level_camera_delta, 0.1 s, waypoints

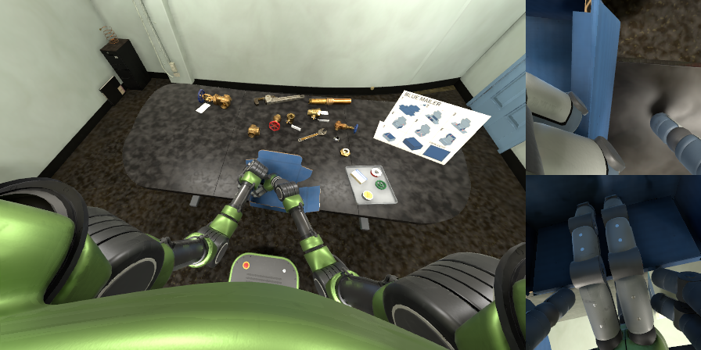R -45 805 405, -74 66 15, -29 -10 -95, 61, tips 0 -40 145, 12 39 146, -12 38 147. L -62 871 404, 15 99 -2, -97 15 18, 60, tips 0 39 145, 12 -38 147, -12 -38 147. Base. Camera 1645, 0 86 50, 100 0 0

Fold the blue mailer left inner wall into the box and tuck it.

R500514496496499497485t500505500i500498502m500500500 L500501502499500500499t500500500i500501500m500500500 B500500500
